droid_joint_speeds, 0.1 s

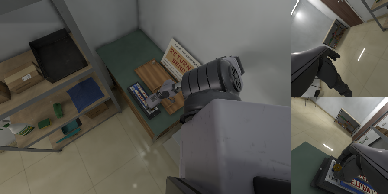R joints -49 39 106 72 -23 -59, 157 -375 858, 3 2 -100, 80 60 4, 21, tips 14 28 124, 22 64 125, 5 64 125, -12 40 58, -27 38 54. L joints -34 5 123 146 57 -149, 277 280 933, -1 34 -94, -92 -37 -12, 96, tips 15 12 123, 26 -105 124, 5 -106 125, -16 -106 122, -40 -102 103. Torso joints 661. Base. Head -83 66. Camera 167 -59 1751, 5 -41 -91, -99 -12 0

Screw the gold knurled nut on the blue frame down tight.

[-0.08, -0.66, -0.06, -2.12, 0.44, 2.29, 0.94, 0.000, 0.000, 0.000, 0.000, 0.000, 0.000, 0.000, 0.000, 0.000, -0.001, 0.009, -0.010, -0.001, 0.009, -0.015, -0.01, 0.00, 0.00, 0.00, 0.00, 0.00, 0.00, 0.000, 0.000, 0.000, 0.000, 0.000, 0.000, 0.000, 0.000, 0.000, 0.000, 0.000, 0.000, 0.000, 0.000, 0.000, 0.000, 0.000, 0.000, 0.00, 0.00, 0.00]
